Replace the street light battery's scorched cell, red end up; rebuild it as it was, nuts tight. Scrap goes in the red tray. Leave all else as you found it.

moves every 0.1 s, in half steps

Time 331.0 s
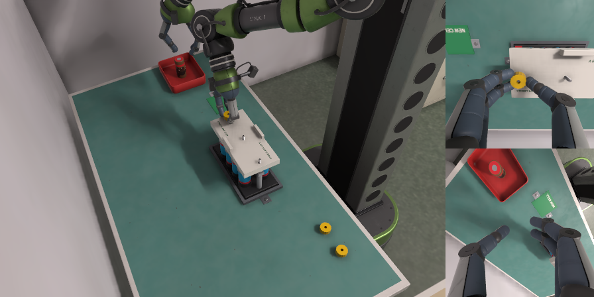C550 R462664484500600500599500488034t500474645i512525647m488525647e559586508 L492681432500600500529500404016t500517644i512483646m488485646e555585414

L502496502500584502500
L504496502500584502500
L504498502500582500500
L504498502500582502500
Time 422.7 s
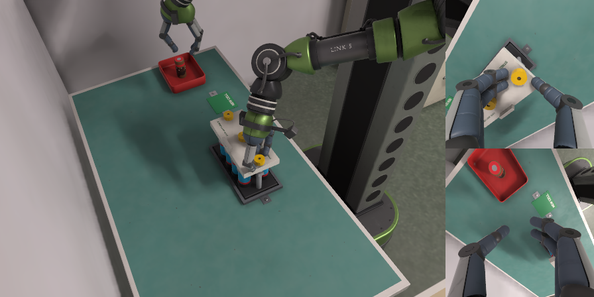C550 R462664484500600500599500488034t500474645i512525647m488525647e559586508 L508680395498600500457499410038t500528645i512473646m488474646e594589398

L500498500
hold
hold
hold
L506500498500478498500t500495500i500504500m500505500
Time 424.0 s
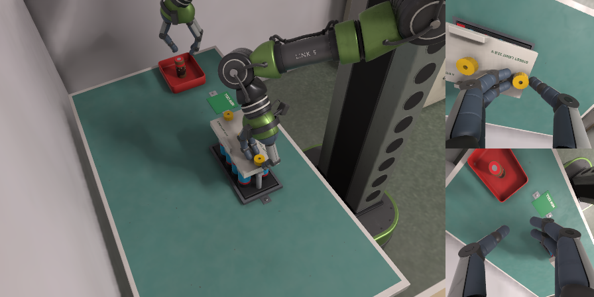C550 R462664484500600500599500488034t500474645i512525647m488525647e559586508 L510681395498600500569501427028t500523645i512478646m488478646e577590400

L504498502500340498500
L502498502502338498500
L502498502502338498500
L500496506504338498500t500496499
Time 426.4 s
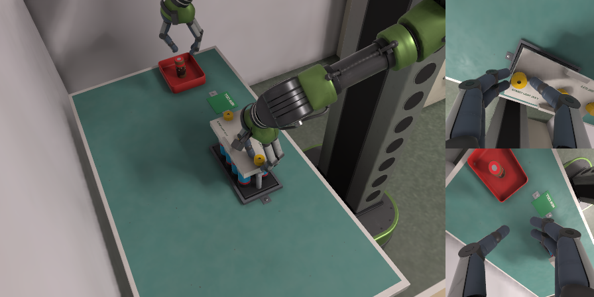C550 R462664484500600500599500488034t500474645i512525647m488525647e559586508 L510681395501600500431501572032t500525646i512476646m488476647e598588405

L500500500500384502500
L498500500500396502500
L498500500500414504500
L496498500500442504500
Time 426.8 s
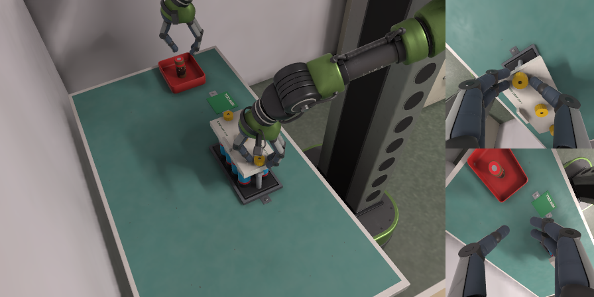C550 R462664484500600500599500488034t500474645i512525647m488525647e559586508 L510681395501600500401501514032t500525645i512476646m488476647e604587403

hold
hold
hold
hold
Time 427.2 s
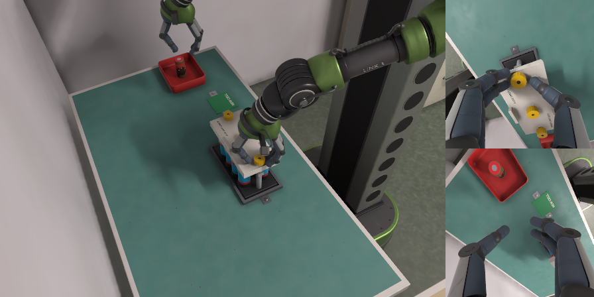C550 R462664484500600500599500488034t500474645i512525647m488525647e559586508 L509680395500600500400500501032t500525646i512476646m488476647e604587402

hold
L502500502t500495500i500506500m500506500
L502500502500502500500i500510500
L502500502500504500500t500495500i500505500m500506500
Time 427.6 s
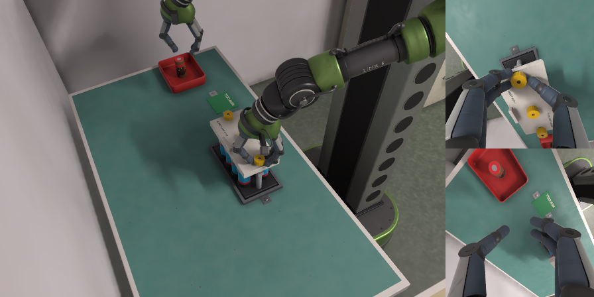C550 R462664484500600500599500488034t500474645i512525647m488525647e559586508 L509680395500600500400500501025t500522646i512480647m488480647e604587402

L500500500500506500500t500495500i500505500m500506500
L500500500500510500500t500495500i500499500
L500500500500516500500t500497499i500503499m500502499
L502500500500534498500t500493497i500508497m500506497
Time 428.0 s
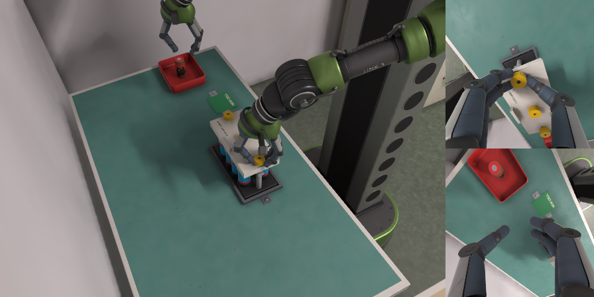C550 R462664484500600500599500488034t500474645i512525647m488525647e559586508 L509681395500600500400500507019t500519646i512482647m488483647e604587403

L502500500500556498500t500489495i500512496m500510496
L502500502500582500500i500510497m500509497
L502498502500602502500t500487495i500510497m500509497
L500498502502622502500t500486494i500511496m500510496
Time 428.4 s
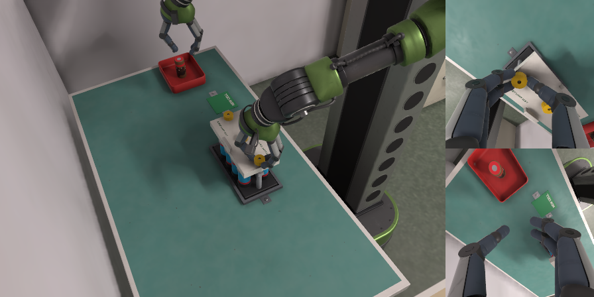C550 R462664484500600500599500488034t500474645i512525647m488525647e559586508 L510681395501600499412502547016t500518645i512484646m488485646e602588404

L500498502502638502500t500484494i500512496m500510496
L500498502504652500500t500483493m500511495
L502498502504660500500m500511496
L502498502504664500500t500484494i500513495
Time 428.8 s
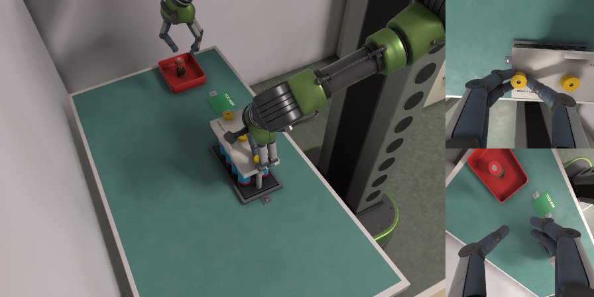C550 R462664484500600500599500488034t500474645i512525647m488525647e559586508 L510681395500600499471501596016t500517644i512484646m488485646e592589403

L502498502502664498500
L502498502502648498500
L502498502502616498500
L502498502502586498500
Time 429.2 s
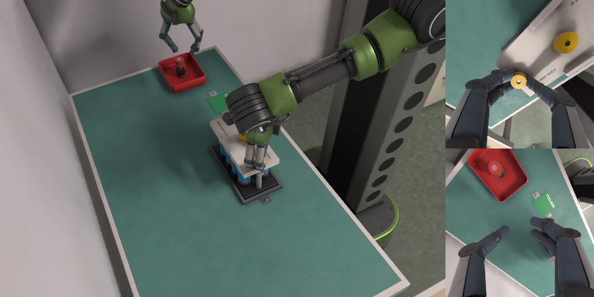C550 R462664484500600500599500488034t500474645i512525647m488525647e559586508 L510681395499600499544501590016t500517645i512484646m488485646e580590400

L502498502502568498500
L502498502500560498500
L502498502500556498500
L502498502500572498500
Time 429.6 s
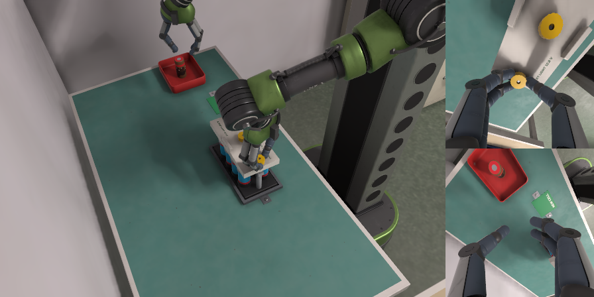C550 R462664484500600500599500488034t500474645i512525647m488525647e559586508 L510681395499600500570500571016t500517645i512484646m488485646e576590399

L502498500500604498500
L500498500500634500500
L500498500500652500500
L500498500498660498500
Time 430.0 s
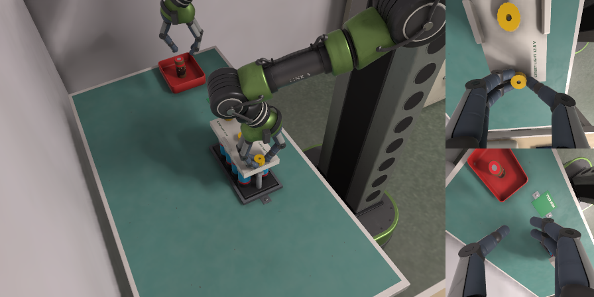C550 R462664484500600500599500488034t500474645i512525647m488525647e559586508 L510681395499600501597501522016t500517645i512484646m488485646e572590399

L500498500498664498500
L500498500498652498500
L502498500498630498500
L502498500498598498500
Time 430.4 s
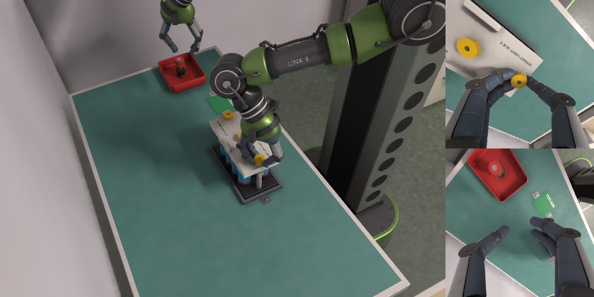C550 R462664484500600500599500488034t500474645i512525647m488525647e559586508 L510681394500600501580501440016t500517645i512484646m488486646e574590400

L502498502498568500500
L504498502498548500500
L502498502498536500500
L502498500500496500500
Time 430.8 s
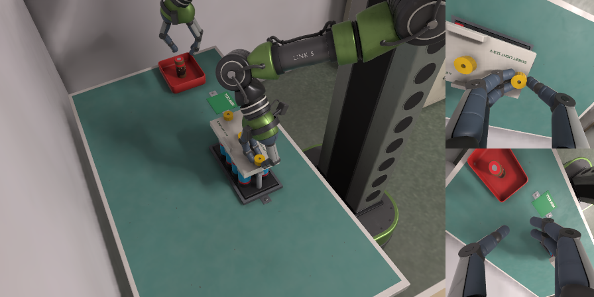C550 R462664484500600500599500488034t500474645i512525647m488525647e559586508 L510681394501600500561500421016t500517645i512484646m488486646e577590400

hold
hold
hold
hold
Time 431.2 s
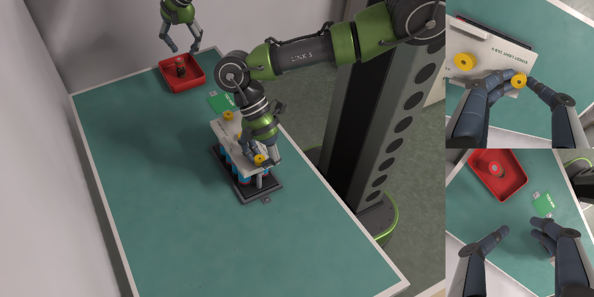C550 R462664484500600500599500488034t500474645i512525647m488525647e559586508 L510681394501600501568500426016t500517645i512484646m488486646e576590400

L504498502498512502500
L504498502498526502500
L504498500498538502500
L504498500498542500500
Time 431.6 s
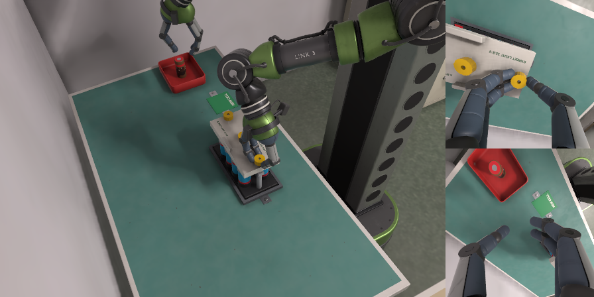C550 R462664484500600500599500488034t500474645i512525647m488525647e559586508 L510681394500600500558500419016t500517645i512483646m488486646e578590400

L504498500498532500500
hold
L504498500500510500500
hold
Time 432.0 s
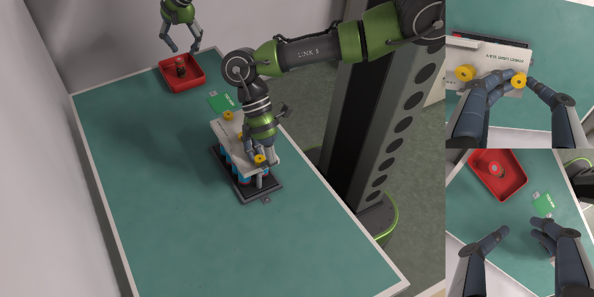C550 R462664484500600500599500488034t500474645i512525647m488525647e559586508 L510681394500600500549500413016t500517645i512483646m488485646e580590400

Lt500485494i500515494
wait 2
Lt500492497i500508497m500506498
Lt500499500i500500501m500501500
Lt500502500i500499500m500498500
Lt500503500i500497500m500497500
Lt500503500i500497500m500496500
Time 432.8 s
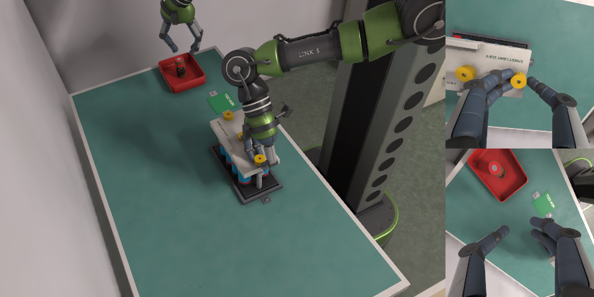C550 R462664484500600500599500488034t500474645i512525647m488525647e559586508 L510681394500600500548500412021t500520645i512481647m488482647e580590400

Lt500506500i500494500m500492500
Lm500491500
Li500495500m500494500
Li500498500m500498500
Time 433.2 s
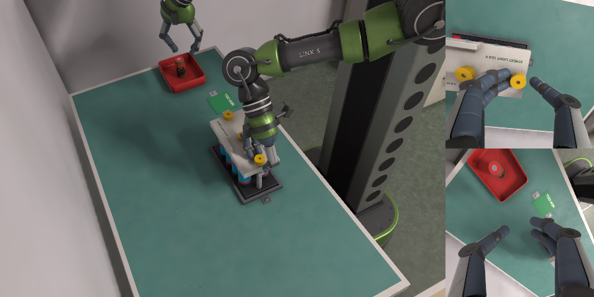C550 R462664484500600500599500488034t500474645i512525647m488525647e559586508 L510681394500600500548500412033t500525645i512475647m488474647e580590400

hold
L502490502
L502476502
L500462506
L494454516
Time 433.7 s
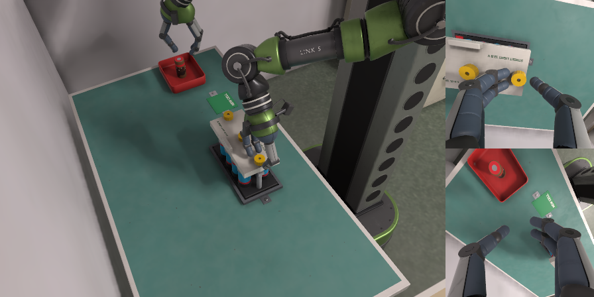C550 R462664484500600500599500488034t500474645i512525647m488525647e559586508 L510679394500600500548500412033t500526645i512475647m488475647e581590400

L483458538
L469472566
L461486585
L457498593
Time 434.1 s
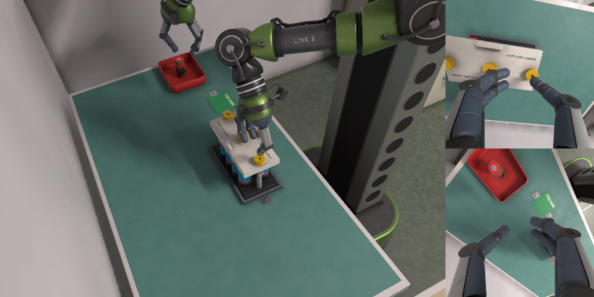C550 R462664484500600500599500488034t500474645i512525647m488525647e559586508 L507673402500600499548500412033t500526645i512475647m488475647e578590401

L463510581
L475528558
L487538534
L496538516
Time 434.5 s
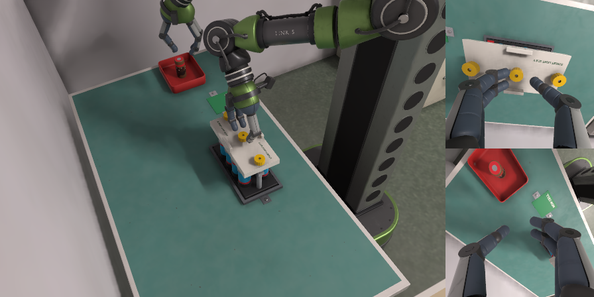C550 R462664484500600500599500488034t500474645i512525647m488525647e559586508 L501676413500600499548499412033t500526645i512475647m488475647e570589404

L500530506
L502520500
L502512500
hold
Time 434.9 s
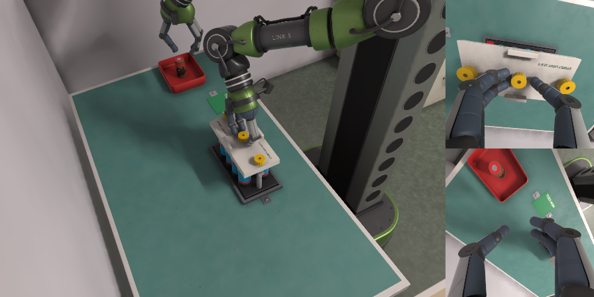C550 R462664484500600500599500488034t500474645i512525647m488525647e559586508 L501680414500600500548500412033t500526645i512475647m488475647e567589405

hold
hold
hold
Lt500492501i500509500m500509500
L500498498t500499500i500502500m500502500
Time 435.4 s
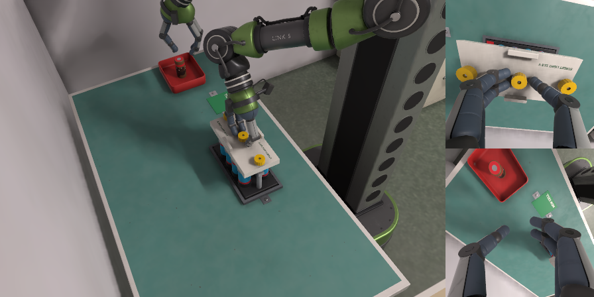C550 R462664484500600500599500488034t500474645i512525647m488525647e559586508 L501681414500600500548500412027t500522646i512479647m488478647e567589405

Lt500493498i500507498m500506498
Lt500486495i500512496m500511496
L502500500t500482493i500515495m500515495
Lt500504501i500498501m500502501
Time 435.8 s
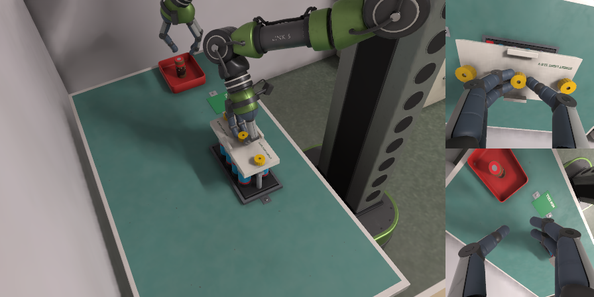C550 R462664484500600500599500488034t500474645i512525647m488525647e559586508 L501681413500600500548500412019t500519644i512483646m488484646e567589405

Lt500498500i500502500m500499501
L502498500500504500500t500491497i500507498m500504499
L502500500500520500500t500486495i500510496m500507497
L502500500500540500500t500490496i500507497m500505498
L500500500500556500500t500490497i500508498m500506498
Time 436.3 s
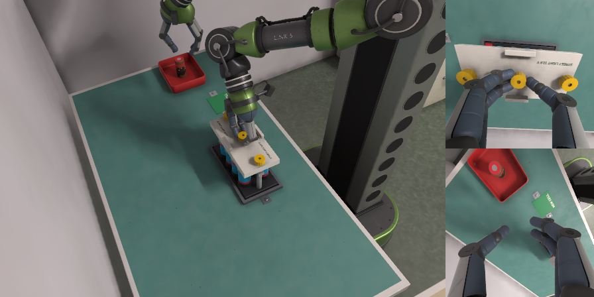C550 R462664484500600500599500488034t500474645i512525647m488525647e559586508 L501681413500600500538500407017t500518644i512483646m488484645e568589404

L500498500500564500500
L502498500500568500500t500488496i500510497m500507498
L502498500500566500500t500486495i500512496m500508498
L502500500500550500500t500486494i500513495m500509497
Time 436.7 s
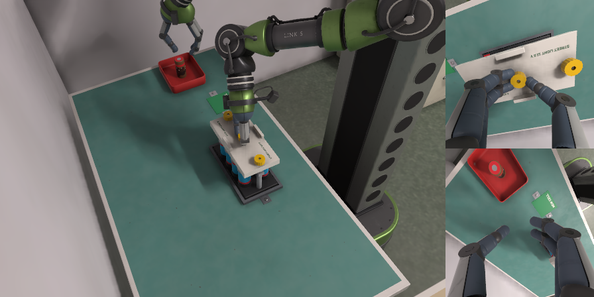C550 R462664484500600500599500488034t500474645i512525647m488525647e559586508 L501681413500600500508500400016t500517644i512483646m488485645e573590403

hold
hold
hold
hold
hold
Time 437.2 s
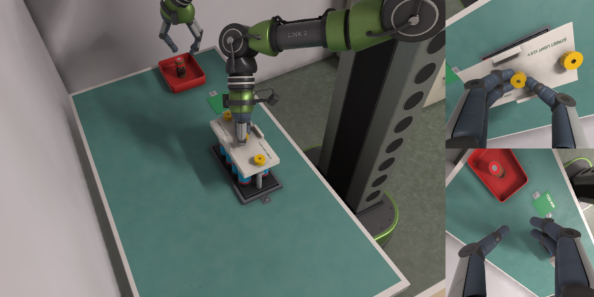C550 R462664484500600500599500488034t500474645i512525647m488525647e559586508 L501681413500600500496500400015t500517644i512483646m488485645e575590403

L504500500500518500500
L504500500500534500500
L502498500500548500500
L502498500498552500500
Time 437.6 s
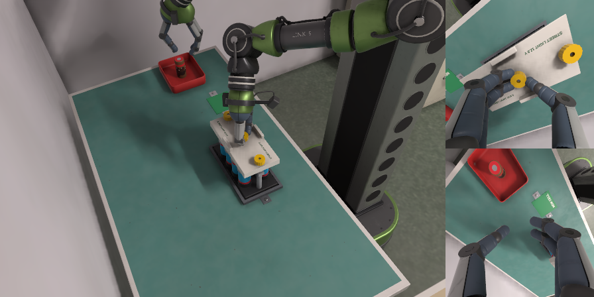C550 R462664484500600500599500488034t500474645i512525647m488525647e559586508 L500681413500600500480500402016t500517644i512483646m488485645e577590402

L504500500498540500500
L504500500
L504500500500512502500
hold
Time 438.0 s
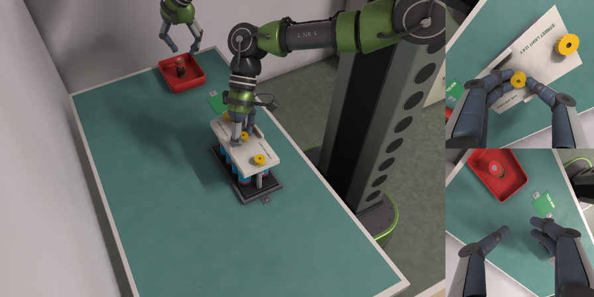C550 R462664484500600500599500488034t500474645i512525647m488525647e559586508 L500681413500600500467500406016t500517644i512483646m488486645e579590401

hold
L504498500500502500500
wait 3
Lt500493498i500507498m500504499
Lt500501500i500501500m500501500
Lt500501500i500499500m500498500
